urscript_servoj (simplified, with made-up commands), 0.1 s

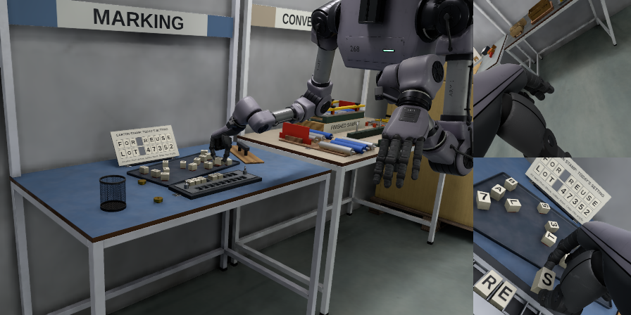R joints -27 25 113 -15 -81 87, 288 -471 81, 1 0 -100, 30 -96 0, 13, tips 14 26 124, 22 65 125, 5 44 63, -12 42 56, -27 39 51. L joints -4 7 139 -10 -101 23, 380 331 260, 1 0 -100, -91 -42 -1, 96, tips 15 12 123, 26 -105 124, 5 -106 125, -16 -106 122, -40 -102 103. Torso joints 509. Base. Camera 1109 854 501, -54 -80 -26, -83 55 5
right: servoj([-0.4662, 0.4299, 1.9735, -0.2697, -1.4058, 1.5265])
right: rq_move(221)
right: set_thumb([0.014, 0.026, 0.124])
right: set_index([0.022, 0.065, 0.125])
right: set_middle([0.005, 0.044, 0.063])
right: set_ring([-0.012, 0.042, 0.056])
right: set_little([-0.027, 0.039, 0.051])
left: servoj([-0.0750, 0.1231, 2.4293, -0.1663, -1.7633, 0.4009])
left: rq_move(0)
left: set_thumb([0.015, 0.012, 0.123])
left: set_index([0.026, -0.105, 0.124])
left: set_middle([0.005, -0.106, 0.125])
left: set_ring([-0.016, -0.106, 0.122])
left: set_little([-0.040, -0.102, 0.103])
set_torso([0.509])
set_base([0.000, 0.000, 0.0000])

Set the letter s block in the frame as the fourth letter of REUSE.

right: servoj([-0.4609, 0.2991, 1.9555, -0.3861, -1.4839, 1.6083])
right: rq_move(255)
right: set_thumb([0.016, 0.039, 0.121])
right: set_index([0.021, 0.052, 0.121])
right: set_ring([-0.012, 0.043, 0.055])
right: set_little([-0.027, 0.040, 0.051])
left: servoj([-0.0732, 0.1161, 2.4279, -0.1703, -1.7625, 0.3965])
